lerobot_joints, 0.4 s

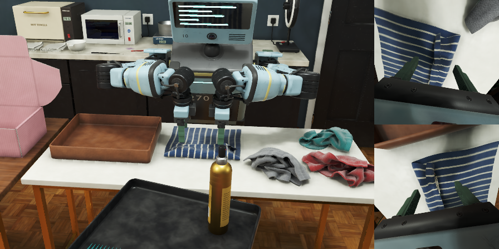R joints 137 25 -87 97 108 -98 -17, 490 -85 886, -14 1 -99, -99 0 14, 82. L joints 136 20 -87 92 108 -99 -16, 494 52 886, -14 0 -99, 99 0 -14, 82. Torso joints 258. Base. Camera 1674 38 1477, -90 -8 -43, -9 100 1
{"right_j1.pos": 136.9, "right_j2.pos": 25.5, "right_j3.pos": -87.4, "right_j4.pos": 96.8, "right_j5.pos": 108.3, "right_j6.pos": -97.8, "right_j7.pos": -16.9, "right_grip.pos": 75, "left_j1.pos": 136.2, "left_j2.pos": 19.5, "left_j3.pos": -86.6, "left_j4.pos": 92.1, "left_j5.pos": 107.6, "left_j6.pos": -98.7, "left_j7.pos": -15.7, "left_grip.pos": 75, "t1.pos": 258.2, "forward.pos": 0.0, "left.pos": 0.0, "turn_left.pos": 0.0}

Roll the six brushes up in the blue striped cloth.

{"right_j1.pos": 136.4, "right_j2.pos": 24.1, "right_j3.pos": -87.5, "right_j4.pos": 93.2, "right_j5.pos": 108.9, "right_j6.pos": -98.9, "right_j7.pos": -19.0, "right_grip.pos": 75, "left_j1.pos": 135.7, "left_j2.pos": 18.0, "left_j3.pos": -86.6, "left_j4.pos": 88.2, "left_j5.pos": 108.2, "left_j6.pos": -100.0, "left_j7.pos": -17.7, "left_grip.pos": 75, "t1.pos": 258.5, "forward.pos": -0.2, "left.pos": 0.1, "turn_left.pos": 0.0}
